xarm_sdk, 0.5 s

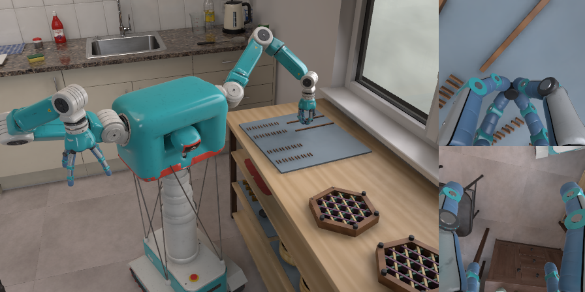R 303 -446 344, 0 0 -100, 83 56 0, 126, tips 0 -73 123, 72 0 123, 0 72 123, -72 0 123. L 163 655 74, 1 1 -100, 33 95 1, 10, tips 0 11 123, 12 0 122, 0 -12 123, -12 0 122. Base. Camera 1308 -701 974, -70 51 -51, 60 80 -3
right.set_servo_cartesian([303.0, -445.6, 344.4, -179.9, 0.0, 124.3])
right.set_gripper_position(850)
right.move_thumb(0.0, -72.6, 123.2)
right.move_index(72.4, 0.0, 123.3)
right.move_middle(0.0, 72.4, 123.3)
right.move_ring(-72.4, 0.0, 123.3)
left.set_servo_cartesian([162.8, 654.9, 74.4, 179.6, 0.4, 161.0])
left.set_gripper_position(68)
left.move_thumb(0.0, 11.2, 122.6)
left.move_index(12.0, 0.0, 122.4)
left.move_middle(0.0, -12.3, 122.6)
left.move_ring(-11.5, 0.0, 122.4)
base.move(0.0, 0.0, 0.0)

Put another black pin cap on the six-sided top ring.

right.set_servo_cartesian([303.2, -445.6, 344.2, -179.9, -0.1, 124.3])
right.move_thumb(0.0, -72.5, 123.2)
right.move_middle(0.0, 72.3, 123.3)
left.set_servo_cartesian([269.4, 549.6, 74.6, 179.9, 0.5, 136.7])
left.set_gripper_position(0)
left.move_thumb(0.0, 2.7, 117.7)
left.move_index(0.0, 0.0, 115.8)
left.move_middle(0.0, 0.4, 115.7)
left.move_ring(0.3, 0.0, 115.9)
base.move(0.1, 0.0, 0.0)
